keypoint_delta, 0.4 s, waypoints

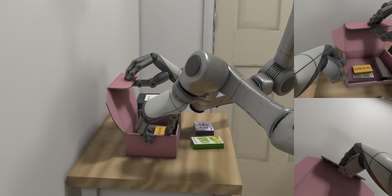R -46 261 1111, -91 39 -14, -39 -92 -1, 0, tips 17 42 134, 23 57 135, 7 59 136, -11 58 132. L 29 369 989, 5 87 49, 99 -11 9, 30, tips 15 -27 134, 25 -75 135, 7 -73 135, -11 -74 132. Camera 449, 0 27 96, 100 0 0

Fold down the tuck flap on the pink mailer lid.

R504484500509515498503508499t500499500i501500500m500501500r499500500 L499492500506500499498502498t500500500i499498500m500500500r500500500
